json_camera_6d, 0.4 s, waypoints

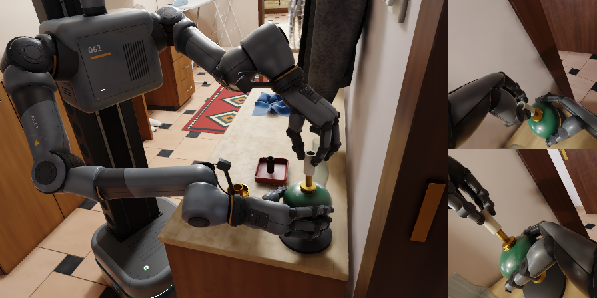R 171 113 663, 79 -13 60, 60 35 -72, 96, tips 17 -10 123, 29 103 124, 6 105 125, -17 99 121. L 168 12 602, 8 85 51, -82 -24 52, 14, tips 17 -29 124, 25 -59 125, 6 -60 125, -14 -42 56. Base. Camera 549, -8 -85 -52
{"right": {"position": [0.171, 0.113, 0.663], "rotation": [0.121, -0.928, -0.352, 0.603, 0.350, -0.717], "gripper": 0.096, "thumb": [0.017, -0.010, 0.123], "index": [0.029, 0.103, 0.124], "middle": [0.006, 0.105, 0.125], "ring": [-0.017, 0.099, 0.121]}, "left": {"position": [0.168, 0.012, 0.602], "rotation": [-0.570, 0.460, -0.681, -0.818, -0.242, 0.522], "gripper": 0.014, "thumb": [0.017, -0.029, 0.124], "index": [0.025, -0.059, 0.125], "middle": [0.006, -0.060, 0.125], "ring": [-0.014, -0.042, 0.056]}, "base": [0.000, 0.000, 0.000]}

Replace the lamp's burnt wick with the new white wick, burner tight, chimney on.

{"right": {"position": [0.172, 0.115, 0.664], "rotation": [0.131, -0.923, -0.362, 0.603, 0.364, -0.710], "gripper": 0.082, "thumb": [0.019, 0.015, 0.127], "index": [0.034, 0.091, 0.127], "middle": [0.000, 0.090, 0.126], "ring": [-0.017, 0.099, 0.121]}, "left": {"position": [0.169, 0.021, 0.607], "rotation": [-0.571, 0.459, -0.681, -0.818, -0.243, 0.522], "gripper": 0.000, "thumb": [0.018, -0.040, 0.121], "index": [0.024, -0.053, 0.123], "middle": [0.006, -0.054, 0.122], "ring": [-0.013, -0.042, 0.057]}, "base": [0.000, 0.000, 0.000]}
